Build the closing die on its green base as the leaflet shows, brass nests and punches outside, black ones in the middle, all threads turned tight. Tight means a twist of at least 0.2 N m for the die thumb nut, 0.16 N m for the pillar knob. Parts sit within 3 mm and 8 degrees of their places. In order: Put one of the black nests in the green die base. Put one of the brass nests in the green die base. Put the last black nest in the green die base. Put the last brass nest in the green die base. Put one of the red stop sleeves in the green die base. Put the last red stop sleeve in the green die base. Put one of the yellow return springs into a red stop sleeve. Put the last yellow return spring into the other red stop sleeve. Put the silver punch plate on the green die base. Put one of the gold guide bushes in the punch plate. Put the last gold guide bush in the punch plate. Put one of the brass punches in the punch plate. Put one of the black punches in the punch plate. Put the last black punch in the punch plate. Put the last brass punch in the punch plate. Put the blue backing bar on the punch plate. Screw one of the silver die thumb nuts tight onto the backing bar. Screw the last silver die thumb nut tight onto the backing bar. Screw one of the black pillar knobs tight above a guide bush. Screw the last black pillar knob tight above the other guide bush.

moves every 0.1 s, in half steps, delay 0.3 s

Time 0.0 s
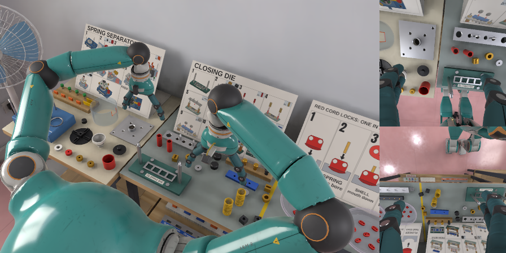C544 R520670386501600500410501544126t500425646i512574647m488574647e558623323 L463699477500600500590500457126t500575645i512426647m488426647e390652462

hold
R499494498e492488493 L500492500
R499480498502500499500e475462479 L500478500502500499500e501498502
R497462497e459434469 L500458497e503490500
R497448497502500499500e451420468 L499446498502500499500e505476496
R499440498e445416467 L499436498e505462491
R499448498503500500500e450424473 L499446498e506462488
R499454498e460432479 L499454498503500500500e504460486
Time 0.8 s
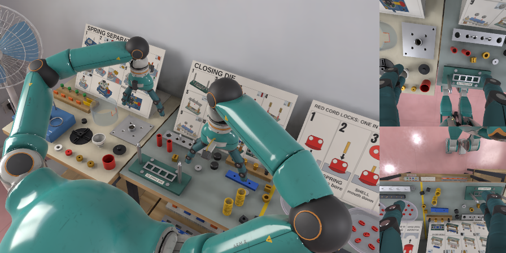C544 R520664386501600501410501544126t500425646i512574647m488574647e553616319 L463692476501600501590500457126t500575645i512426647m488426647e391651462

R500458497e473440486 L502456499e505458483
R502460499e484446493 L500458500e505458481
R501464502e493452498 L500466500e505460478
R503468503e495456504 L501474502498500501500e505464475
R502482506497500500500e495460507 L503488503496500501500e509472472
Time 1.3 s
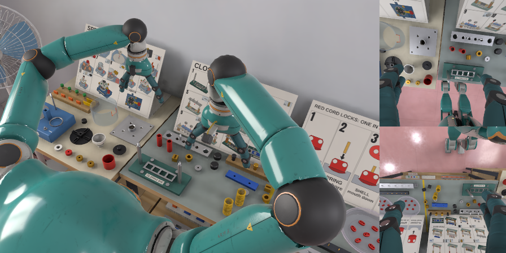C544 R519650385501600502410500544126t500425646i512574647m488574647e541596312 L462677476501600503590500457126t500575645i512426647m488426647e392640459

R503498507496500501500e500478513 L503508503496500501500e510494484
R502506506 L501514504
R503506503
L500492500
hold
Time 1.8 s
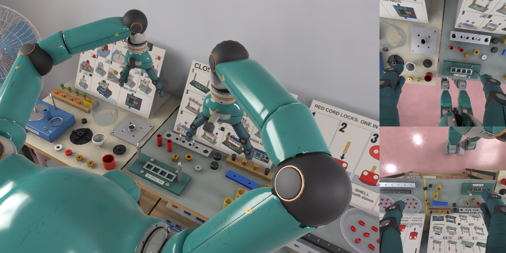C544 R520645386501600499410501544126t500425646i512574647m488574647e539585313 L463674476500600500590500457126t500575645i512426647m488426647e394632452

hold
B502504498
B506512495
B511520492
B514526489
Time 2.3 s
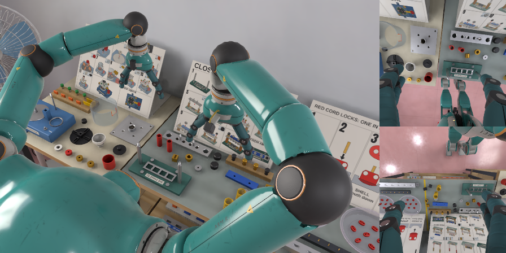C544 R520645386501600500410501544126t500425646i512574647m488574647e540585314 L463674476500600501590500457126t500575645i512426647m488426647e394633453

B516529487
B516529487
B514526489
R501500499 B511521491
B507513494
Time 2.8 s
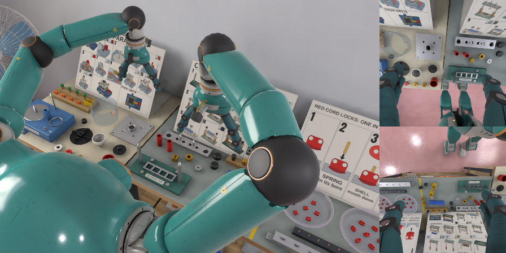C544 R514645395501600500412501547126t500425646i512574647m488574647e532586321 L460674487500600501589500454126t500575645i512426647m488426647e391633464

hold
hold
hold
hold
hold
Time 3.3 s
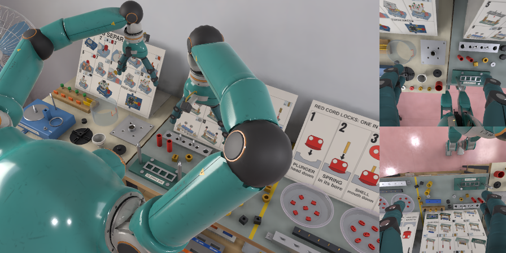C544 R510645401501600499413501549126t500425646i512574647m488574647e525586327 L458674494501600500588500452126t500575645i512426647m488426647e388633474

hold
hold
hold
hold
hold
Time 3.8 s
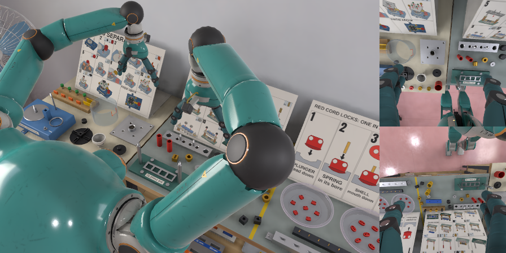C544 R510645400501600500413501549126t500425646i512574647m488574647e525586327 L458674494501600501588500452126t500575645i512426647m488426647e388633474

E499504
E497524
E493554
E489585
E486603
E487600
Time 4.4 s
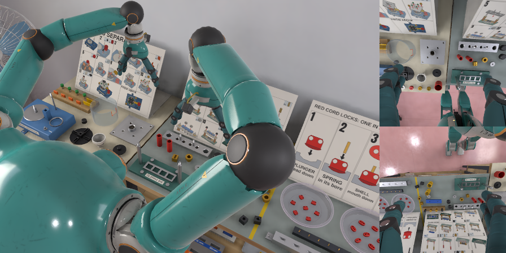C544 R510645400501600500413501549126t500425646i512574647m488574647e525586327 L458674494501600501588500452126t500575645i512426647m488426647e388633474

E490577
hold
hold
hold
hold
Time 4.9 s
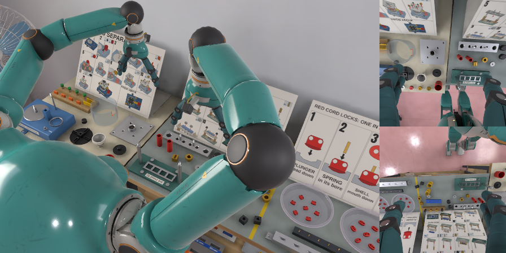C544 R510645400501600500413501549126t500425646i512574647m488574647e525586327 L458674494501600501588500452126t500575645i512426647m488426647e388633474

hold
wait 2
R505508494500498500500t500507500i500493500m500493500 L480498492
R512518487500494500500t500512500i500488500m500488500e527518489 L456494480
R519528477500490500500t500511500i500489500m500489500e542532482 L430488470e422478498
R525534471500488500500t500509499i500490499m500490499e543536475 L414484463e405472490
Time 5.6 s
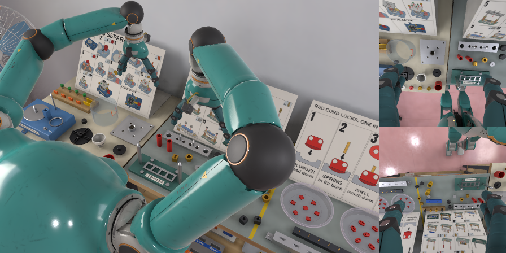C544 R510645400501600500413501549126t500425646i512574647m488574647e525586327 L458674494501600501588500452126t500575645i512426647m488426647e388633474

R531544464500482500500t500507500i500489500m500489500 L402486458e398480486
R536550459500474500500t500506500i500489500m500489500 L400484455
R540556455500470500500t500506500i500488500m500488500 L397486455
R540554455500468500500t500507500i500489500m500489500 L398482456
R538556454499464499500t500507500i500489500m500489500 L398482456
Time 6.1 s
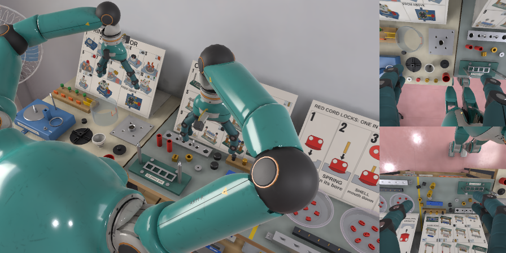C544 R516653394501600500408500540100t500440646i512557647m488557647e535594321 L439671485501600502588500452126t500575645i512426647m488426647e367629472

R540556452499460499500t500508500i500488500m500488500 L397484455
R541556453500458500500t500508500i500488500m500488500 L401484456
R540556455500456500500t500509500i500488500m500488500 L408484460
R540556455499454499500t500509500i500488500m500488500e527604460 L425488468
R540556455499454499500t500509500i500490500m500490500e517608461 L450492478
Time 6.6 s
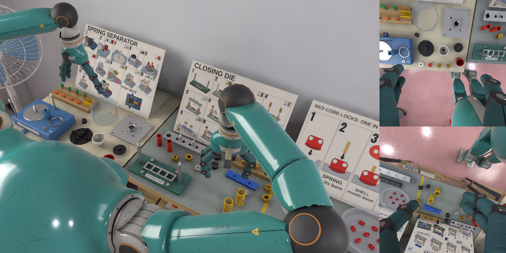C544 R527668381500600500400500508073t500450646i512540647m488540647e548613309 L412667473501600502588500452126t500575645i512426647m488426647e339626461

R542558455499452499500t500512500i500494500m500494500e506606459 L474496489
R543558458499452499500t500512500i500496500m500496500e492586456
R543560466499452499500t500512500e483552457
R545564476499452499500t500507498i500494498m500494498e483538465
R547564497501454499500t500504500i500499500m500499500e491520480
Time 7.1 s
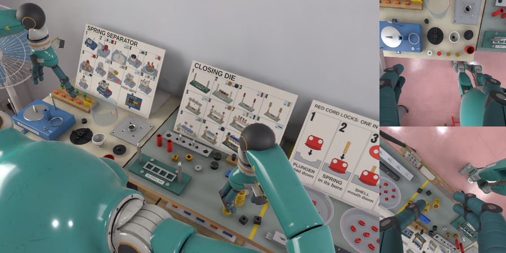C544 R537684369500600500406500466043t500464646i512524647m488524647e554643298 L395664465501600501587500452126t500575645i512426647m488426647e324623448

R544562514501456499500t500502500i500501500m500501500 L500500500
R538552530501460499500
R529542539500464500500
R521530539500472497500e518464539
R515520533501480499500
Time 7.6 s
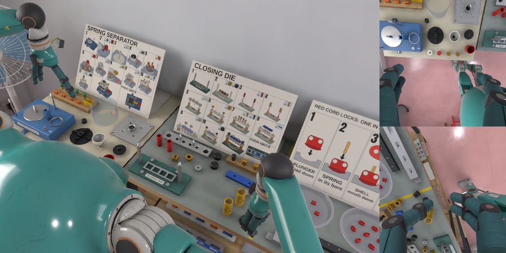C544 R550700365500600500429500430029t500475645i512521646m488521646e552652291 L395664465501600501588500452126t500575645i512426647m488426647e324623448

R509514528503484500500
R509512525500488500500
R511516529500486500500
R514522538501482499500
R514534546500476500500
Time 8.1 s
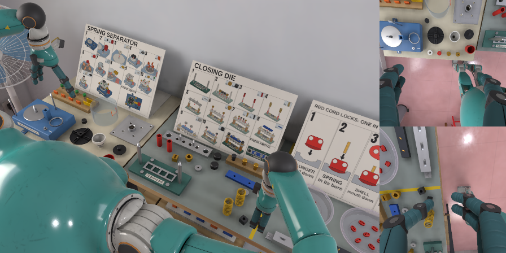C544 R555708374500600500448500414029t500476646i512523647m488523647e555643300 L395664465500600501587500452126t500575645i512426647m488426647e324623448

R517544552500474500500
R516554550500476500500
R513560542501478499500
R508558529501484499500
R506552517501490499500
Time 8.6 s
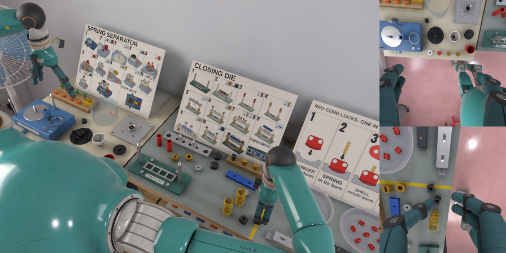C544 R559716385499600500465499406029t500476646i512523647m488523647e560655311 L395664465500600501587500452126t500575645i512426647m488426647e324623448

R505542510
R502530504
R500516500500500500500
hold
hold
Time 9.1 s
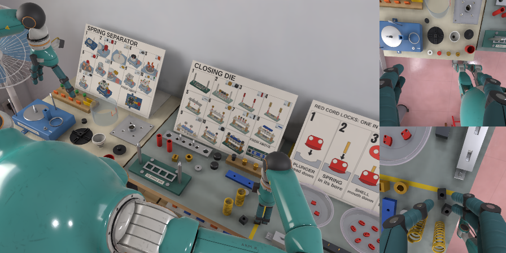C544 R561730392500600500478500403029t500476646i512523647m488523647e560668318 L395664465501600501587500452126t500575645i512426647m488426647e324623448

hold
R499516501500502500500
R497532503
R497538503500502500500
R499534501
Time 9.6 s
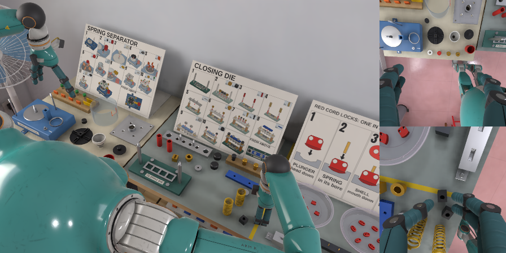C544 R561733392500600500478500403029t500476646i512523647m488523647e560669318 L395664465501600501587500452126t500575645i512426647m488426647e324623448

R499522499
hold
hold
Rt500504500i500496500m500496500
Rt500505500i500495500m500495500
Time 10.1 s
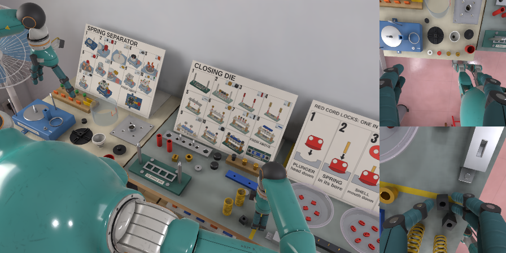C544 R561741392500600500476500403029t500476646i512523647m488523647e559674319 L395664465501600501587500452126t500575645i512426647m488426647e324623448

Rt500505500
Rt500505500i500495500m500495500
Rt500505500i500495500m500495500
Rt500503500i500495500m500495500
Rt500503499i500498499m500498499
Rt500507497i500496498m500496498
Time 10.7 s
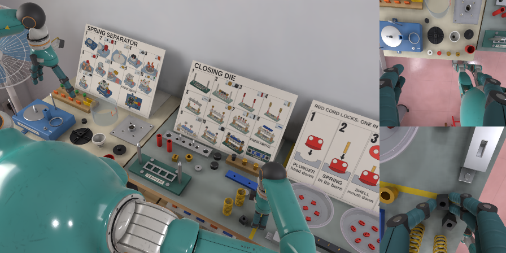C544 R561741392500600500476500403019t500482646i512518647m488518647e559674319 L395664465501600501587500452126t500575645i512426647m488426647e324623448

Rt500511495i500493497m500493497
Rt500511495i500492497m500492497
Rt500511496i500491497m500491497
hold
hold
R499476501
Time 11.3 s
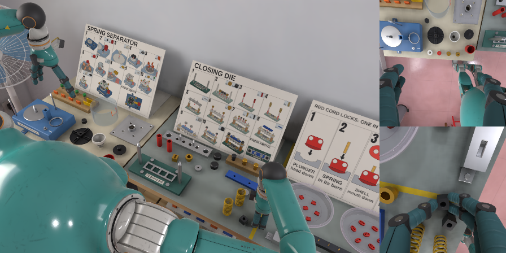C544 R561741392500600500476500403015t500484645i512516647m488516647e559674319 L395664465501600501587500452126t500575645i512426647m488426647e324623448

R497450503500502500500
R492428506
R480418509500502500500
R469418515500504500500
R458426524500504500500
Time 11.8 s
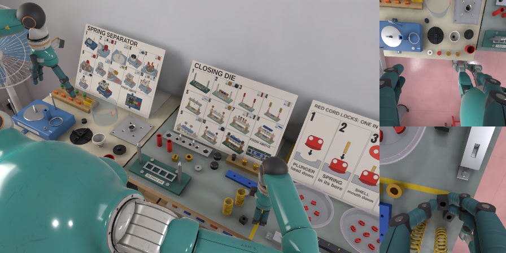C544 R560734393500600500476500403015t500484645i512516647m488516647e560671319 L395664465501600501587500452126t500575645i512426647m488426647e324623448

R446436531499504501500
R435444537499506501500e507496556
R424454543500506500500e506490569
R412464549500508500500e507480580
R401474555499508501500e502478595
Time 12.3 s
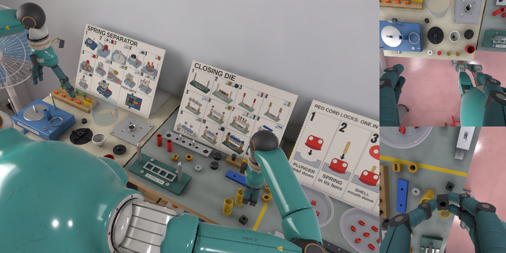C544 R549714399500600500472500404015t500484645i512516647m488516647e562665325 L395664465500600501587500452126t500575645i512426647m488426647e324623448

R394480560499508501500e493482606
R392486563500510500500e485482612
R389496563500510500500e475484617
R387498564501510501500e461496617
R387498564501510501500e453488615
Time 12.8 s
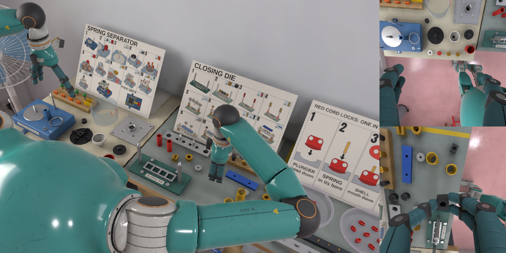C544 R524706413500600500465500406015t500484645i512516647m488516647e562661348 L395664465500600501587500452126t500575645i512426647m488426647e324623448

R387500564500510500500e441488612
R390500561500508500500e432498604
R403502554501506501500e435504587
R421514543501506501500
R443542534501506501500
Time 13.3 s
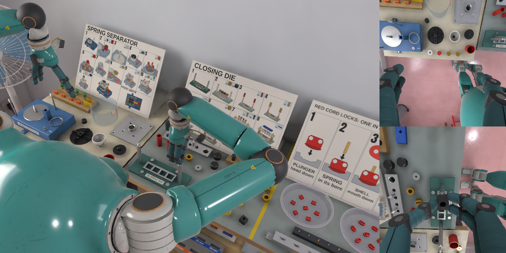C544 R493706430501600499457500410015t500484645i512516647m488516647e551658380 L395664465500600501587500452126t500575645i512426647m488426647e324623448

R460570525503504500500
R475598515500504500500
R483604509500504500500
R493586504
R499558501
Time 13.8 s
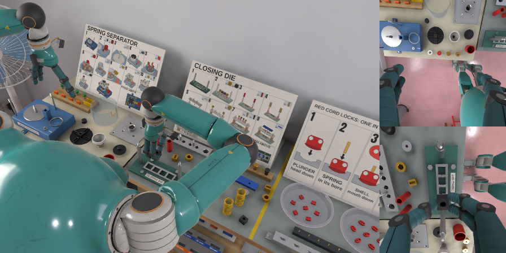C544 R476717440500600500452500412015t500484645i512516647m488516647e536663397 L395664465500600501587500452126t500575645i512426647m488426647e324623448

R500530500
hold
R500500500501500501500
hold
R500500500
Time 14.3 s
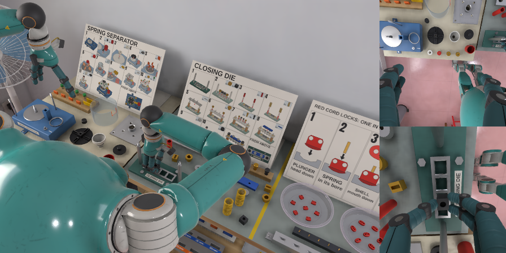C544 R474734441500600500451500413015t500484645i512516647m488516647e533673396 L395664465501600501587500452126t500575645i512426647m488426647e324623448

R499506501497500500500
R500512503497502500500
R500514503497502500500
R500512503
hold
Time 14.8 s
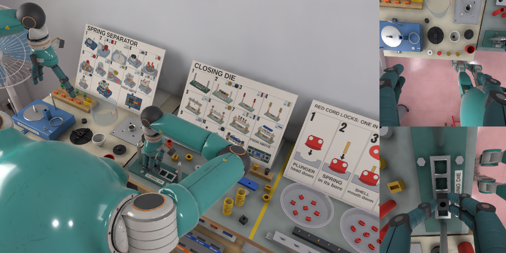C544 R474735441500600499451499413015t500484645i512516647m488516647e533674396 L395664465501600501588500452126t500575645i512426647m488426647e324623448

hold
hold
Rt500505498i500495498m500495498
Rt500501500i500499500m500499500
Rt500498500i500502500m500502500
Rt500498500i500503500m500503500
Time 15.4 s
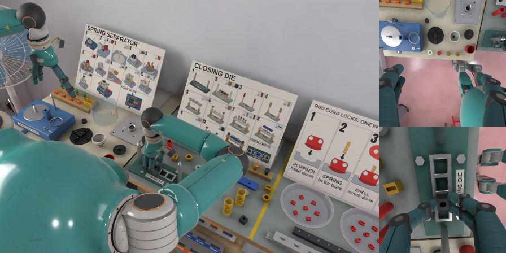C544 R474737442500600498450498413015t500484645i512516647m488516647e532675396 L395664465501600501587500452126t500575645i512426647m488426647e324623448

Rt500497500i500504500m500504500
Rt500497500i500504500m500504500
Rt500497500
Ri500501500m500501500
hold
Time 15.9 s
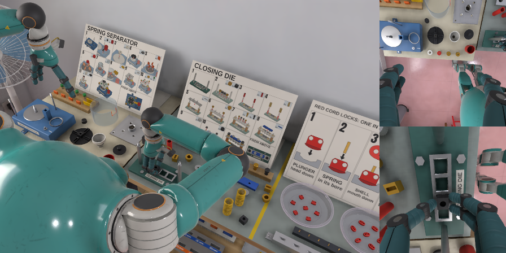C544 R474737442500600498450498413020t500481646i512518647m488518647e532675396 L395664465501600501587500452126t500575645i512426647m488426647e324623448

Rt500499500
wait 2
R504482501500508500500t500499500i500501500m500501500
R507464504500522500500
R517462516500544500500
R528472526500564500500
R532484530503574500500
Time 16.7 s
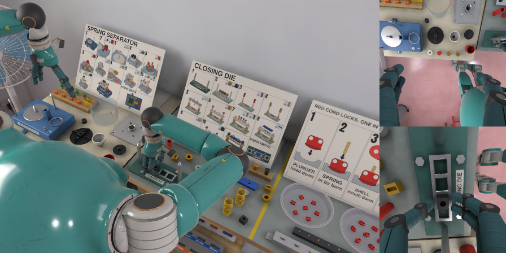C544 R474737442500600498449498414027t500477646i512522647m488521647e533674396 L395664465501600501587500452126t500575645i512426647m488426647e324623448

R533492529501574499500
R533498529501574499500
R532500530501576499500
R532506530501576499500
R532512530501572499500
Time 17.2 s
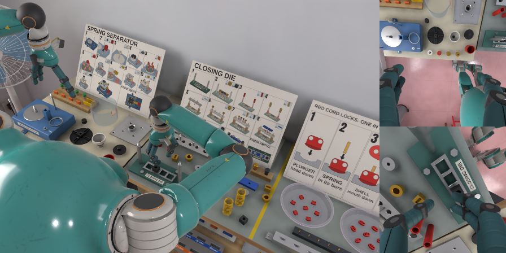C544 R481729448499600499410499456029t500477646i512522647m488522647e534672396 L395664465501600501587500452126t500575645i512426647m488426647e324623448

R526520525500558500500
R519526518500542500500
R512518508501522499500
R504506501501508499500
R500500500
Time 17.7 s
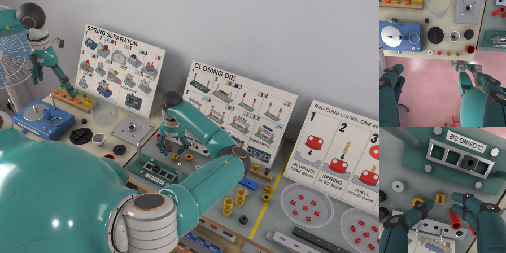C544 R490731456500600499402500520029t500477646i512522647m488522647e533675396 L395664465501600501588500452126t500575645i512426647m488426647e324623448

hold
R500502500
R500514503
R500528506501502501500
R499532504
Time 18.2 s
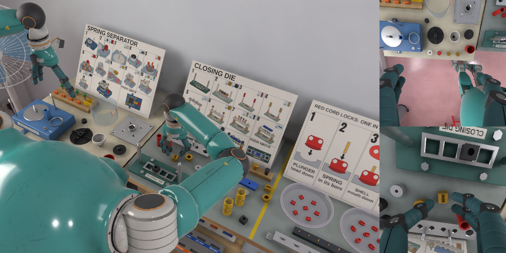C544 R491734457500600500405500530029t500477646i512522647m488522647e533676395 L395664465501600501587500452126t500575645i512426647m488426647e324623448

R499530501
R500518500
R500506500
hold
Rt500505500i500495500m500495500
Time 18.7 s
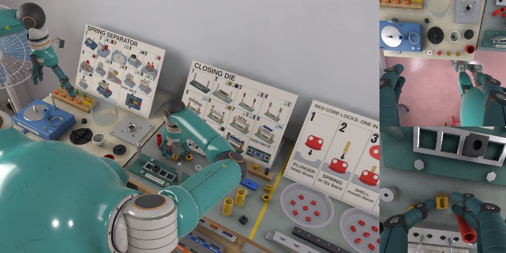C544 R491741458500600500405499531029t500477646i512522647m488522647e531679395 L395664465501600501587500452126t500575645i512426647m488426647e324623448

Rt500506500
Ri500494500m500494500
Rt500506500i500494500m500494500
Rt500506500i500494500m500494500
Rt500503499i500498499m500498499
Rt500506497i500495498m500495498
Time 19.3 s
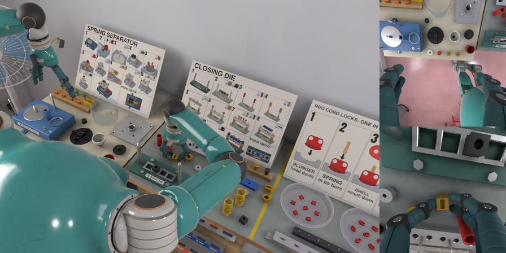C544 R491741458500600501405499531019t500482646i512518647m488518647e531679395 L395664465501600501587500452126t500575645i512426647m488426647e324623448

Rt500510495i500492496m500492496
Rt500512495
Ri500491497m500491497
hold
hold
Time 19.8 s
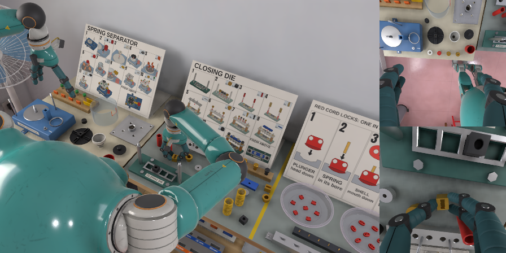C544 R491741458500600501405499531015t500483646i512516647m488516647e531679395 L395664465501600501587500452126t500575645i512426647m488426647e324623448

R500478500
R499458499500496500500
R487450493500476500500
R473456485499452499500
R464468483499434499500
R460482479499424501500
R460490479499418501500
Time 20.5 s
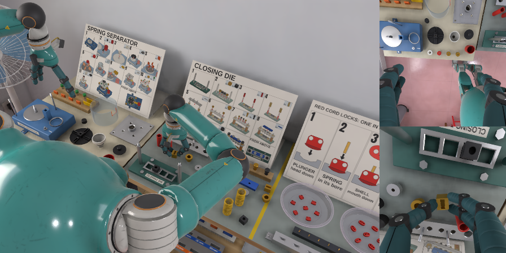C544 R490734457499600501403499524015t500483645i512516647m488516647e533676396 L395664465501600501587500452126t500575645i512426647m488426647e324623448

R463494479500418500500
R460496479499420501500
R458498477499420501500
R453502475500426500500
R451510473500438500500
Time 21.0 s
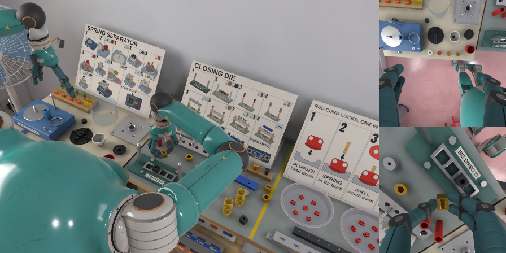C544 R480729452500600500410500456015t500483645i512516647m488516647e532672398 L395664465500600501588500452126t500575645i512426647m488426647e324623448

R464524480499464501500
R481532491
R494524497500498500500
hold
hold
